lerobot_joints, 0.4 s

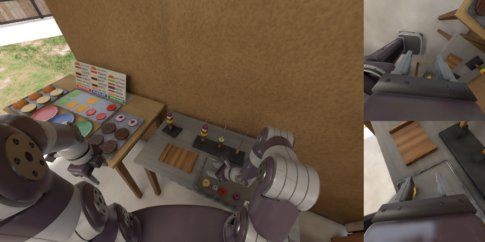R joints 24 35 63 89 117 48 -10, 393 -174 96, 49 51 -71, 73 -68 1, 57. L joints 33 2 -14 148 0 44 -129, 245 310 382, 0 0 -100, 100 -9 0, 60. Torso joints 832. Base. Camera 21 0 908, 68 1 -73, 1 -100 0
{"right_j1.pos": 23.6, "right_j2.pos": 35.1, "right_j3.pos": 63.1, "right_j4.pos": 89.1, "right_j5.pos": 116.9, "right_j6.pos": 47.6, "right_j7.pos": -10.5, "right_grip.pos": 60, "left_j1.pos": 33.5, "left_j2.pos": 2.3, "left_j3.pos": -13.8, "left_j4.pos": 147.6, "left_j5.pos": -0.1, "left_j6.pos": 44.2, "left_j7.pos": -128.7, "left_grip.pos": 64, "t1.pos": 832.0, "forward.pos": 0.0, "left.pos": 0.0, "turn_left.pos": 0.0}

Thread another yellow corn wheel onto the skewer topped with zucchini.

{"right_j1.pos": 21.8, "right_j2.pos": 36.0, "right_j3.pos": 68.8, "right_j4.pos": 89.4, "right_j5.pos": 116.8, "right_j6.pos": 50.0, "right_j7.pos": -19.2, "right_grip.pos": 60, "left_j1.pos": 33.5, "left_j2.pos": 2.3, "left_j3.pos": -13.8, "left_j4.pos": 147.6, "left_j5.pos": 0.0, "left_j6.pos": 44.2, "left_j7.pos": -128.8, "left_grip.pos": 64, "t1.pos": 832.1, "forward.pos": 0.0, "left.pos": -0.2, "turn_left.pos": 0.0}
